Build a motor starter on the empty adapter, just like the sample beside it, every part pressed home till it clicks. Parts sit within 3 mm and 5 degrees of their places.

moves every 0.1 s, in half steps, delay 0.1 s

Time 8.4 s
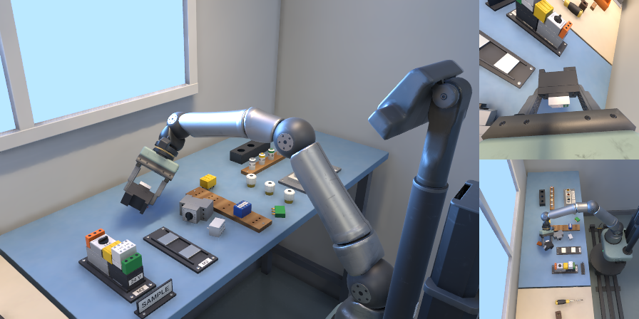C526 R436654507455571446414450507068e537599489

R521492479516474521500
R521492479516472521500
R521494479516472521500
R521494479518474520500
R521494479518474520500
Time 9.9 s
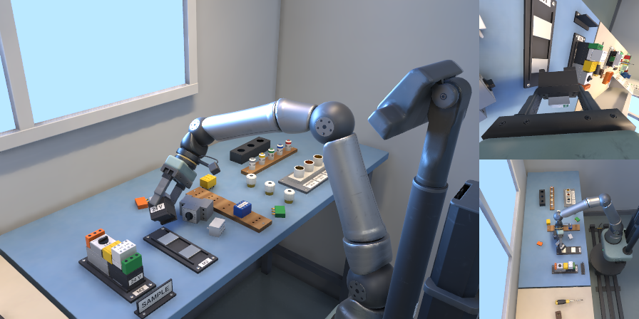C526 R453651489454570446481432429068e556585478

R521500479518474520500
R521502479518474520500
R521502479515474519500
R521502479515474519500
R522502481518474520500
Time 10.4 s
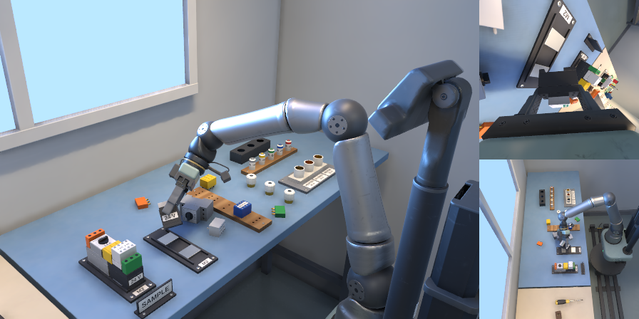C526 R459652483454571446512445418068e561582473

R522502478518472520500
R520502478516472521500
R521504479516474521500
R522504478518474520500
R522506478518474520500
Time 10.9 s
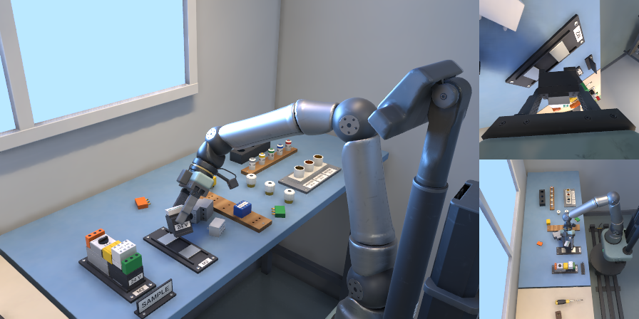C526 R465653477454571446543465417068e565580467

R521508479516474521500
R521508479516474521500
R521508479517474518500
R519510480517474518500
R518512483514478517500
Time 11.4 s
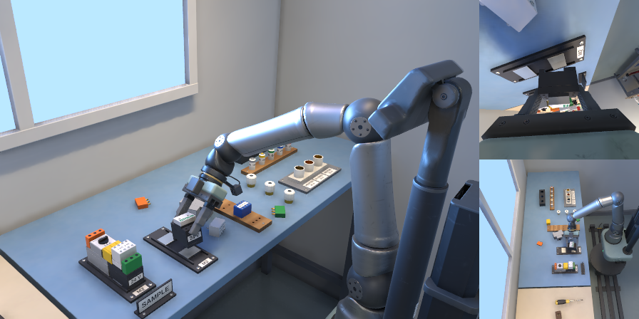C526 R470656471454571446568489427068e569578461

R516512487511482512500
R510512490509486511500
R505512493507490508500
R504510495
R503506498501498502500
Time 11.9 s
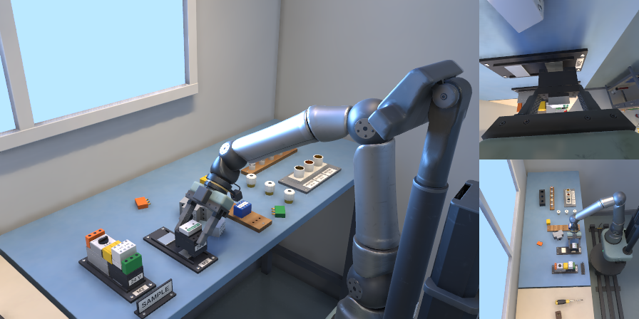C526 R473660469454571447576500435068e570578459

hold
hold
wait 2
R498508501
R497516502
R497518502
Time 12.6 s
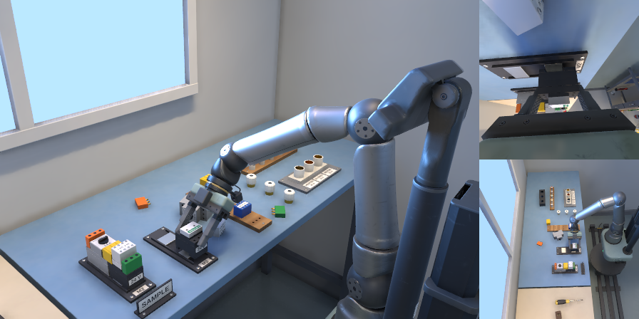C526 R473661469454571446576501435068e569578461

R500516500
R500510500
hold
hold
R499508498
R499514498
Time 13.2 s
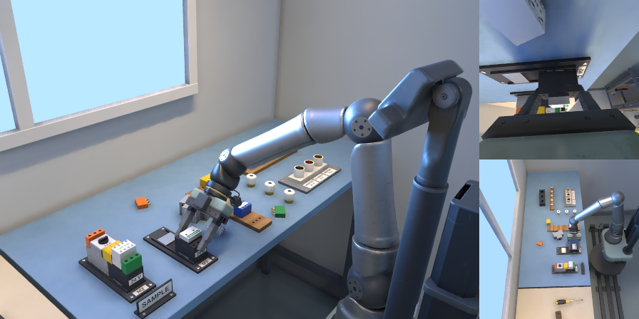C526 R473664469454571446576501435068e569578462

R496520497501500497500
R495526496
R495530496
R495532496
hold
R497502502500500500500
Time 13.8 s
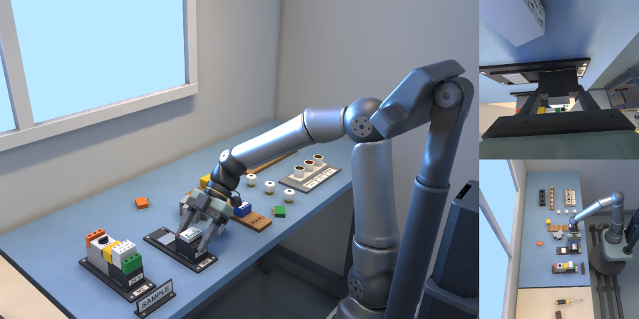C526 R473664469454571446576501435068e568579462

hold
hold
hold
hold
R498500501
R500500500
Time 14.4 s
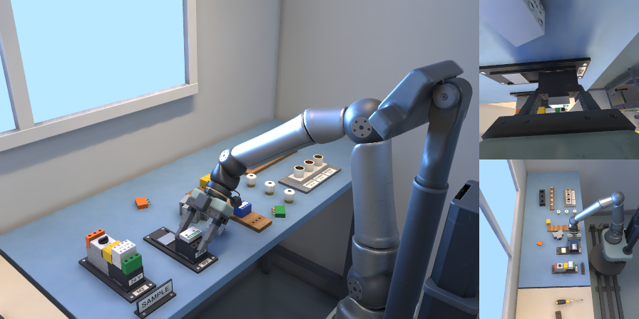C526 R473664469454571446576501435068e569579462

R502500499500500500507
R502498499
R502496499
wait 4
R502496499500500500516
hold
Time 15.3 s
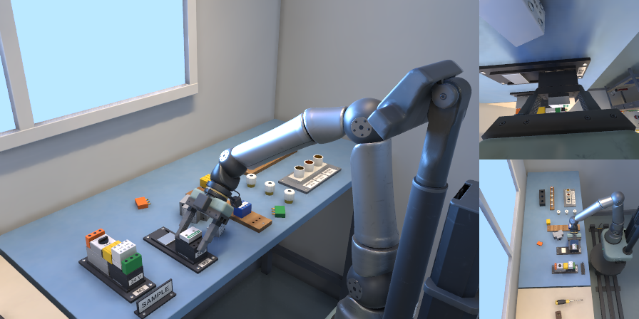C526 R473664469454571446576501435083e569578461

hold
hold
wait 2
R502492503
R510480510500502500500
R528468526502508499500
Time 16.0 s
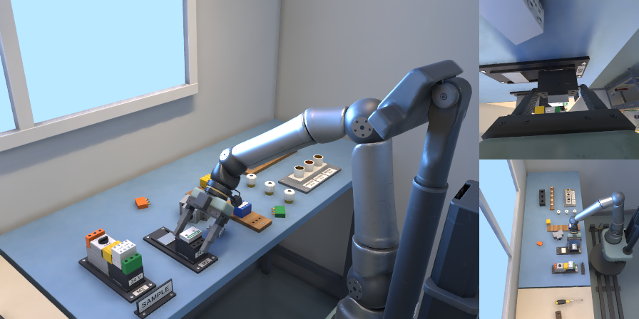C526 R473662469454571446576501435084e570578460

R547464543503516498500
R564472554503522498500
R572484560502528499476
R576494563503532501500
R579500564503534501500
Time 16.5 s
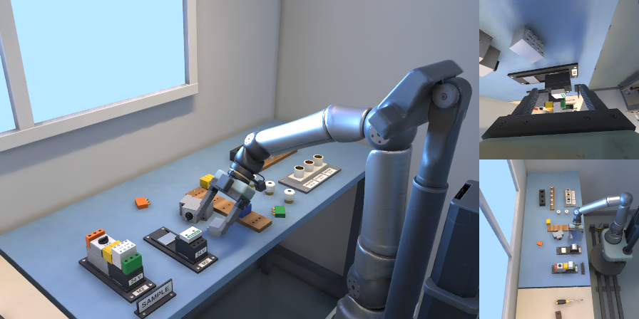C526 R489655483445572458562502421066e578577445

R579504564501532502500
R577506565500532504500
R577510565499534507500
R579512564498534508500
R577514565496534509500
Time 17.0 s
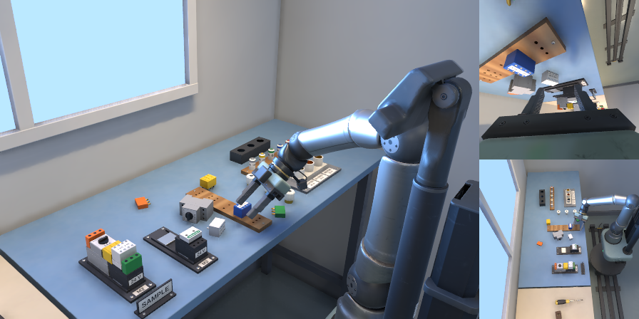C526 R511657501431569479533504406060e582577437

R576518563496532509500
R573520562497530511500
R569522558495528512500
R557522549494524510500
R541520537496520509500
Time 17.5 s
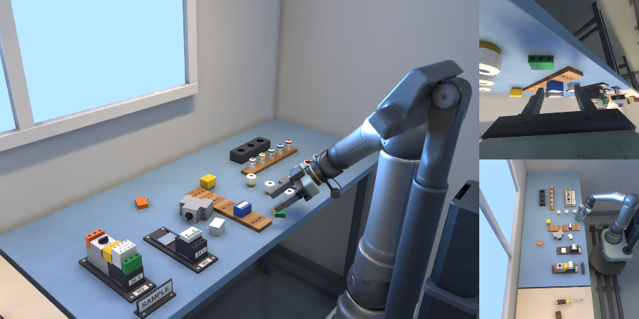C526 R531662518421561498504501400060e582577444

R523518524498512505500
R510514513499506503500
R503508505
R501502502
hold
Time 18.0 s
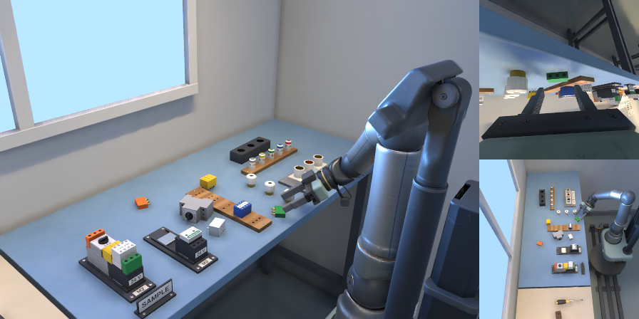C526 R536665522418557503496500400060e582576449

hold
hold
R496506500
R491516500
R488524502
R488526502
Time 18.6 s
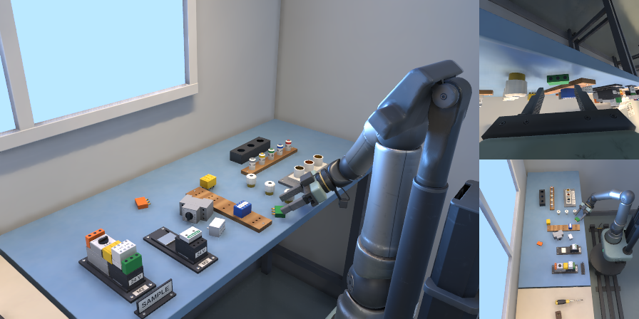C526 R534668523418558503496500400060e582577451

R489520501
R491514500
R496508500
hold
R500500500
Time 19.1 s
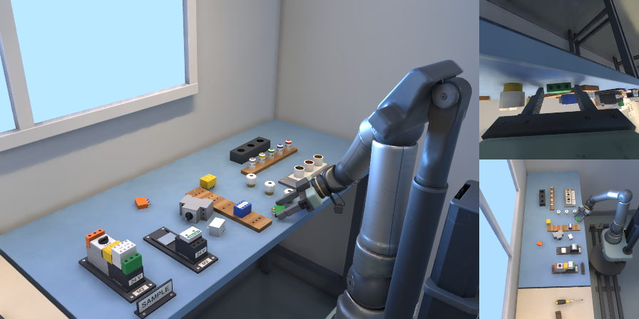C526 R532672523418558503496500400060e582577454

R500500500500500500474
hold
hold
hold
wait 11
R495486498503498501500e514498488
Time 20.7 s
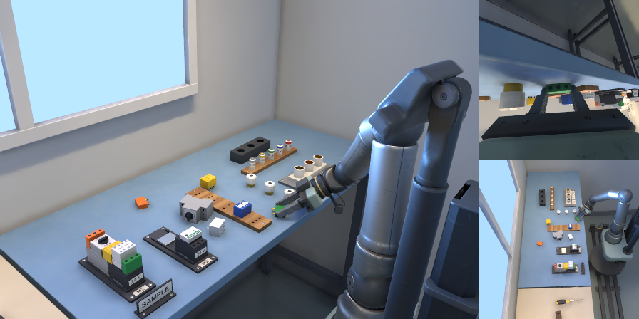C526 R532672523418558503496500400043e582577454

R487472498508496498500e521498472
R472456495519490496500
R459448493527486494500
R456454490530484492500
R456462490532482491500
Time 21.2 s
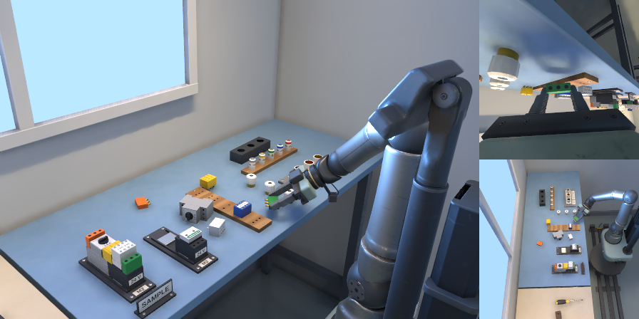C526 R525662521421560506506518402043e588577444

R456466488532480491500
R456470486531480490500
R457472485531480490500
R460474486530480492500
R462476485530480492500
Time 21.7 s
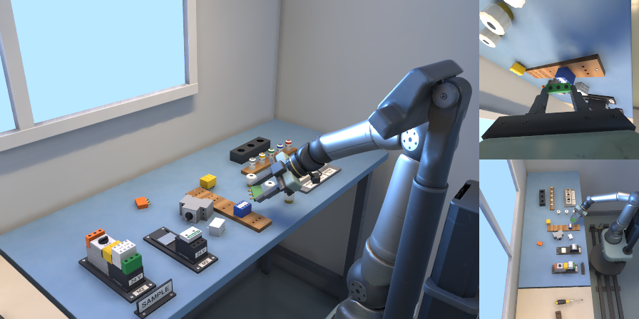C526 R513654518425565510527544414043e592577438

R461478483531480490500
R463480479530480488500
R466482480528480489500
R466482480528480489500
R468484479528478489500
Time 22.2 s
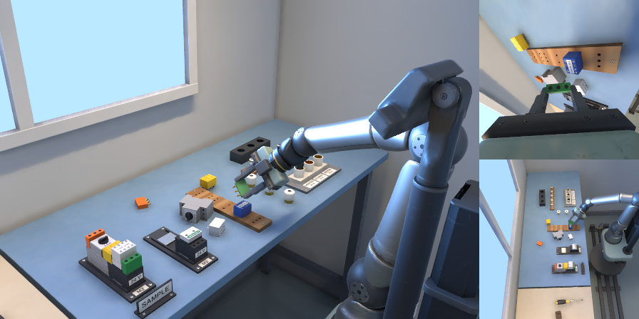C526 R503648513430569515547562437043e594578434

R469486476528478489500
R469486476528478489500
R470488475527478487500
R475488475527478487500
R474488473527478487500
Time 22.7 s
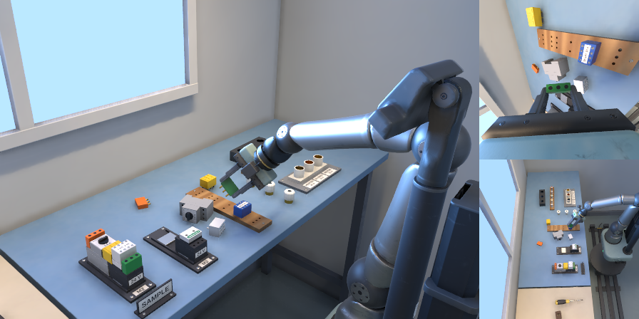C526 R494644506434573520566568467043e595578432

R476490472526478485500
R477494471526476485500
R478494469524476486500
R480494468524476486500
R480496468524476486500
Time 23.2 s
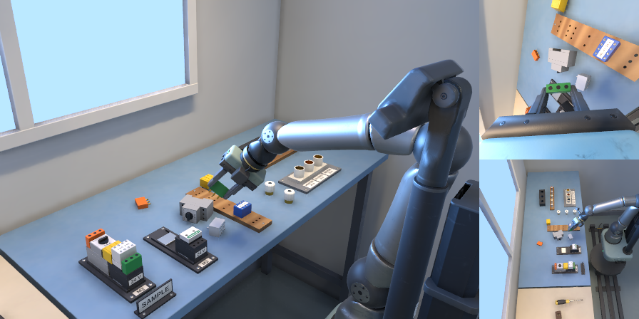C526 R488642498440576524578562500043e594579431

R482496467524476486500
R483498466525476484500
R484500463525476484500
R484502463523476485500
R488502461523476483500
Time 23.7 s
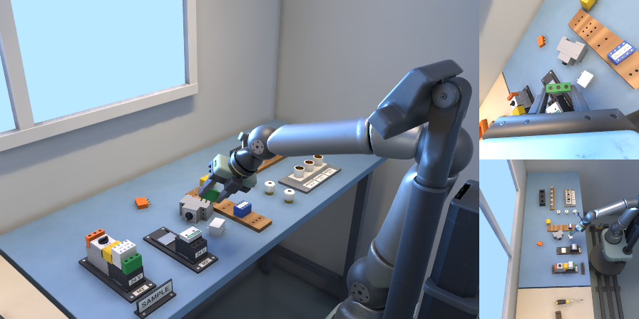C526 R483642488445578529583546533043e594579429

R489504460523476483500
R489506460521476484500
R489508460521474484500
R491512459522474481500
R494514456522474481500
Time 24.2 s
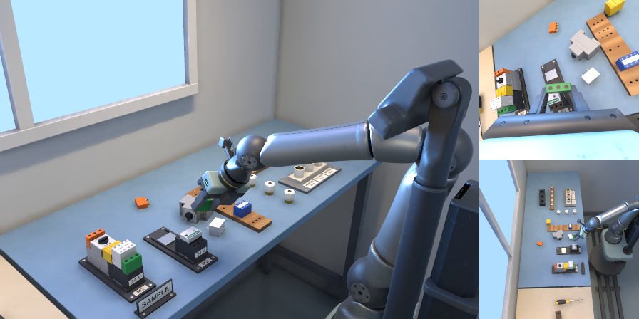C526 R480644477451580534577522560043e593579428

R495518457518476483500
R497520463516480484500
R497524470514484488500
R498526476510486490500
R498524485506492494500
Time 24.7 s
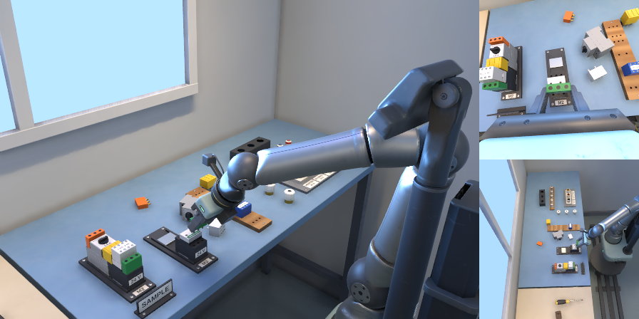C526 R479650467456582537566502575043e591579429

R500518491502496499500
R501510497
hold
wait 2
R500498500502500499500
hold
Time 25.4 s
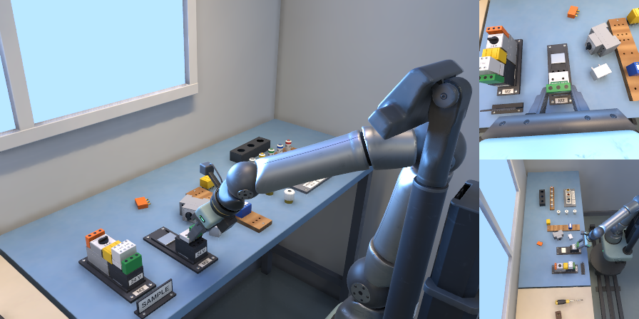C526 R479653466456581537565501576043e591578429

R500500500
hold
R500502500
R501508502499500498500
R501514502
R501518502
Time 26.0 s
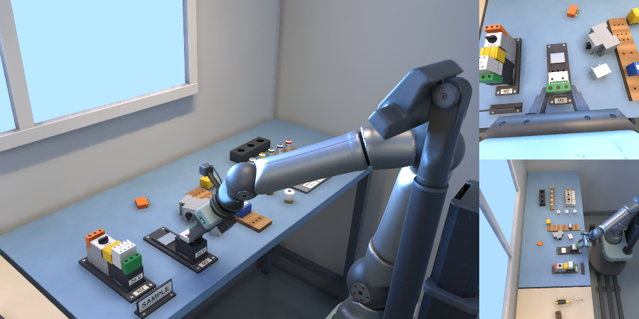C526 R479654466457582537565500576043e590578430

R500518500
R500516500
R500514500498500501500
hold
hold
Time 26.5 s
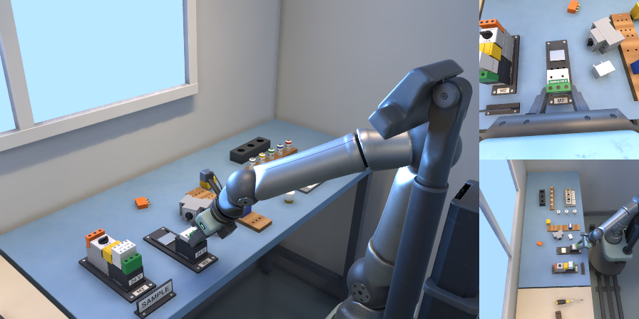C526 R479657466456582537565501576043e589578430

hold
R498514501
R498522501
R499526503496500497500
R497524504
R497526504
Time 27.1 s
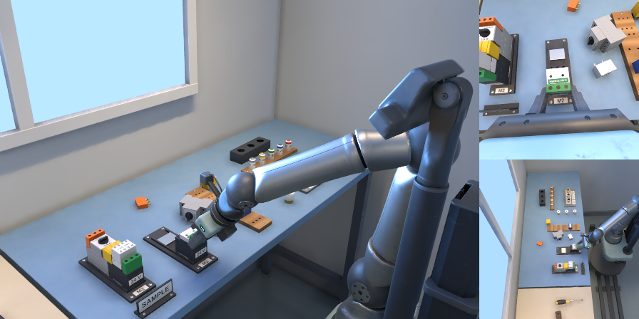C526 R479659466456582538565500576043e588578431

R497528504
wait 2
R497520504496500497500
R498510501497500499500e495500496
R500506500
R500502500500500500509
